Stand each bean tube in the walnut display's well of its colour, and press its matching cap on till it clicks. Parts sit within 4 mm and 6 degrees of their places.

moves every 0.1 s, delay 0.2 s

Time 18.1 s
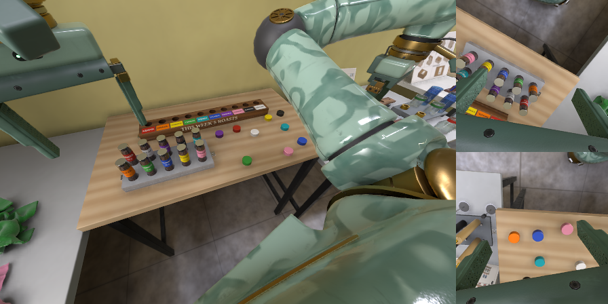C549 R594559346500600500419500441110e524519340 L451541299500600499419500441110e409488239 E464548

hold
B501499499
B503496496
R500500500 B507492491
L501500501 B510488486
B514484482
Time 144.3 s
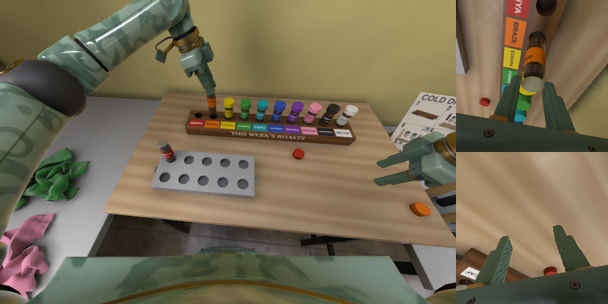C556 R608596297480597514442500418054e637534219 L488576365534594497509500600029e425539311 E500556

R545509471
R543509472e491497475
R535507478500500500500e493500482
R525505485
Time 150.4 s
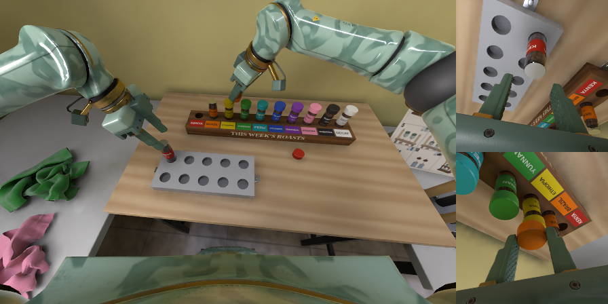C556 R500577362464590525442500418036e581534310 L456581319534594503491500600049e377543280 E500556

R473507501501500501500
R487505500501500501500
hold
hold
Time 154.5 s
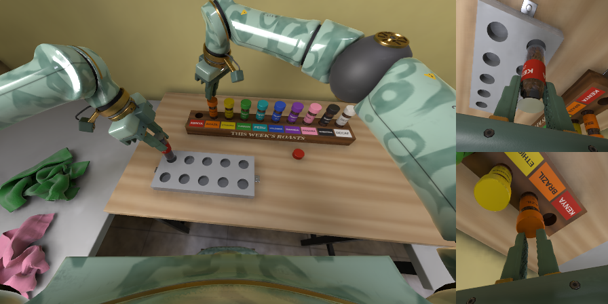C556 R485581366479597515443500418013e553531312 L456587319534594503491500600029e376545279 E500556

R500509499
R501510500
R501513500
R500516500
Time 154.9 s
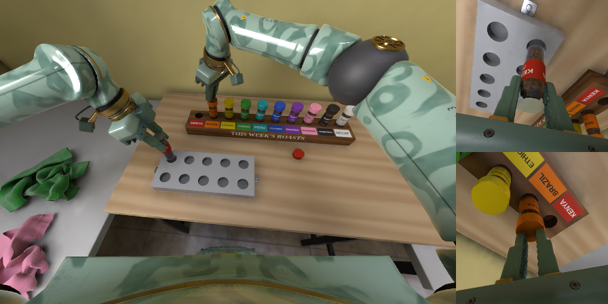C556 R485583366479596516442500418013e553532312 L456587319534594503491500600029e376545280 E500556

R500516500
hold
hold
R500506500 L502498506
R502497500498500499540 L504497511
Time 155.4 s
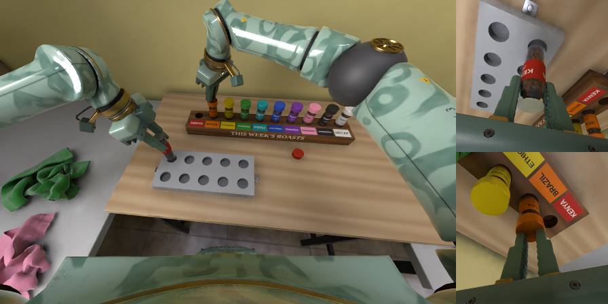C556 R485584367478596516443501418013e553533313 L456587319534594503491500600029e376546280 E500556

R509490501499500500540 L506495517
R518484499500500501538 L508493520
R532487493501500501500 L510493524501500500500
R544493488 L511495528
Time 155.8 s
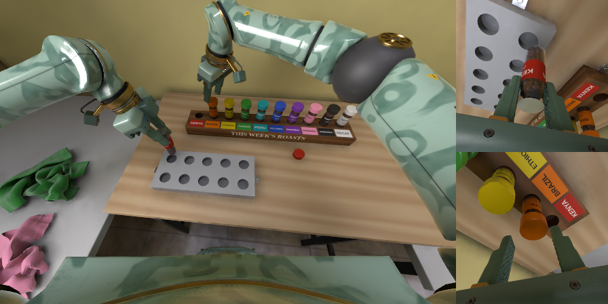C556 R489580366478596515443500418054e557530312 L458585325534594502492501600029e380545284 E500556

R551498483501500501500 L512496531
R552499478e563498487 L512496531
R551499474500500501500e561498482 L512496530
R550499472500500501500 L511497530
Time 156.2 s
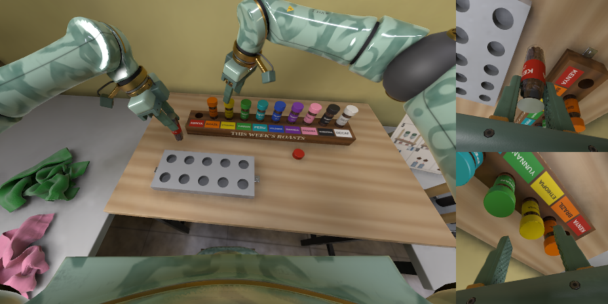C556 R508578359477596517442501418054e581529309 L463583338534594502492500600029e388545292 E500556

R549502472500500501500 L511498531
R547506472500500501500 L512499531
R544515472500500501500 L512499531
R542524472500500501500 L511499530
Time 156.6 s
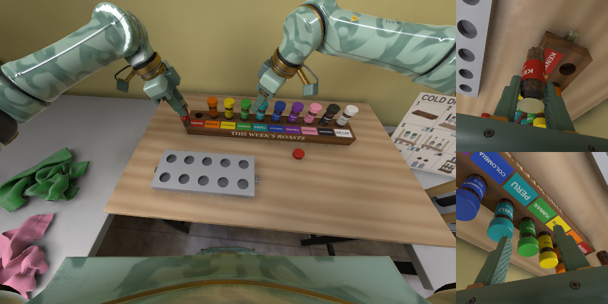C556 R529579348475595518442501418054e604530299 L468582351534594502492501600029e398544300 E500556

R541529473500500501500 L510501528
R541529473500500501500 L509502524
R540529472500500501500 L506502518
R538528473 L504501512
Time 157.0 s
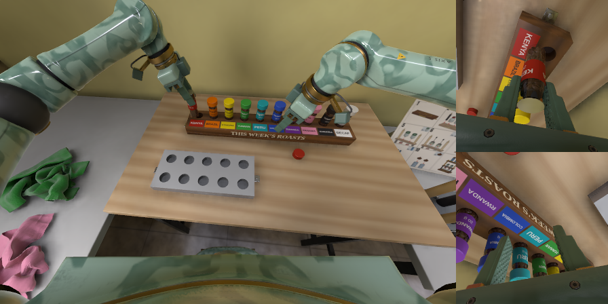C556 R546590337473594519442500419054e620537284 L472583363534594502492501600029e409544306 E500556

R530523478500500501500
R521517484
R511509491
L500500500
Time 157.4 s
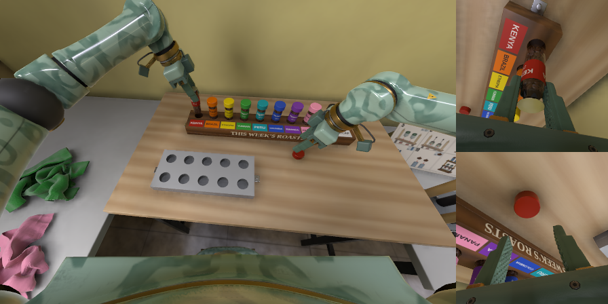C556 R559600328472594520442500419054e630541270 L474583366534594503492500600029e412544307 E500556

hold
hold
R501506499 L500506500
R502514499501500500500 L501512500
